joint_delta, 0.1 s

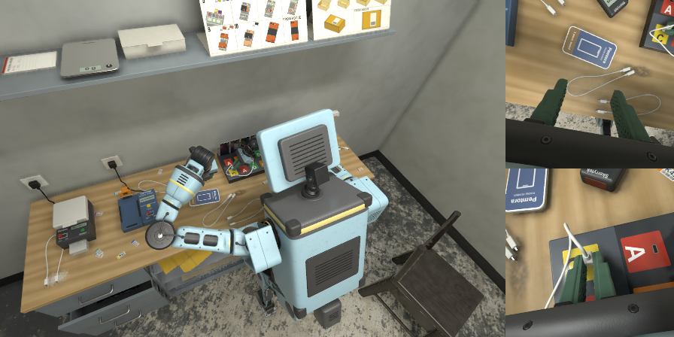R joints 114 0 -101 51 -55 52 126, 610 122 865, -2 63 -77, 100 1 -1, 10. L joints 151 71 -91 121 103 -100 51, 428 339 1101, 26 0 -97, 0 -100 0, 56. Torso joints 386. Base. Camera -251 458 2036, 55 -29 -78, -40 -91 6

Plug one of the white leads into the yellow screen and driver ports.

R491506498505497490493490 L499499500498500500499500 B500500500
